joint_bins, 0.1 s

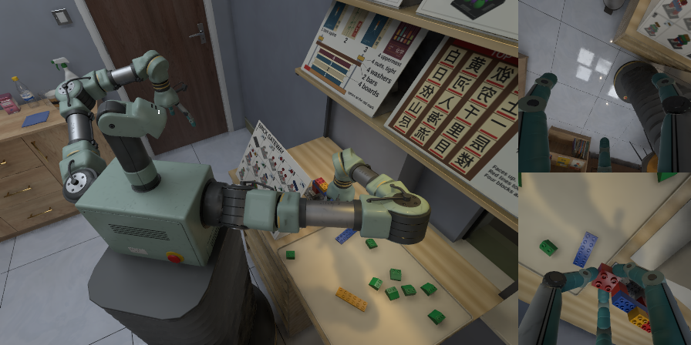R joints 40 97 -56 123 -120 88 136, 293 -482 121, 0 0 -100, 69 73 0, 27, tips 0 -19 144, 21 10 145, -20 10 146. L joints 112 37 -93 99 -112 120 -69, 483 180 336, 0 0 -100, 0 -100 0, 142, tips 0 82 147, 71 -41 147, -71 -41 147. Torso joints 368. Base. Camera -359 -390 944, 69 20 -70, 20 -98 -8

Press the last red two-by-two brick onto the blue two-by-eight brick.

137 112 130 116 115 148 123 21 128 128 128 128 128 128 128 128 128 128 128 128 128 128 128 128 255 128 128 128 128 128 128 128 128 128 128 128 128 128
